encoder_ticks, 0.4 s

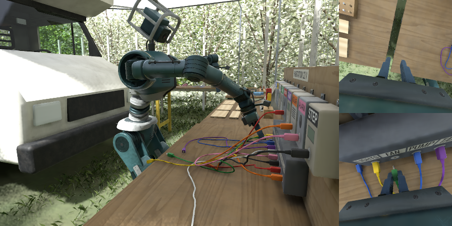R joints 92 20 -115 81 68 -55 74, 599 -92 66, 45 0 -89, -1 -100 -1, 14. L joints 60 94 -47 130 94 -90 36, 338 373 231, 20 0 -98, -1 -100 0, 28. Torso joints 395. Base. Camera 550 -1180 368, -33 93 -18, 94 34 -2
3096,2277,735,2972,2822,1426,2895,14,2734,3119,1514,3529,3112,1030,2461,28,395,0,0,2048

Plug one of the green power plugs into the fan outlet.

3088,2271,740,2914,2850,1438,2844,0,2733,3120,1513,3530,3111,1031,2461,28,395,0,0,2048
